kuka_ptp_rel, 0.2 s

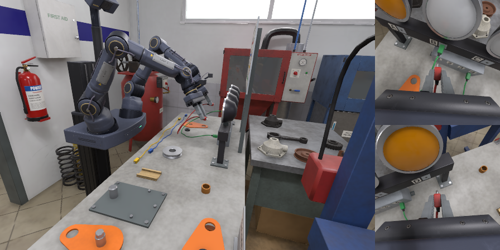R joints -22 38 0 84 -56 48 69, 619 -101 201, 54 -16 -82, -29 -96 0, 15. L joints -18 30 -6 92 -54 41 63, 603 186 201, 55 18 -82, 31 -95 -1, 15. Torso joints 539. Base. Camera 781 -969 490, -25 90 -36, 96 28 4

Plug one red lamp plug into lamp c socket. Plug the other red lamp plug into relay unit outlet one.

R: PTP_REL {A1 -2.96, A2 3.68, A3 1.22, A4 -3.33, A5 -0.10, A6 0.48, A7 -0.79}
R: GRIP(0.0)
L: PTP_REL {A1 4.93, A2 -1.75, A3 1.87, A4 0.87, A5 2.19, A6 -3.66, A7 -8.52}
L: GRIP(0.0)
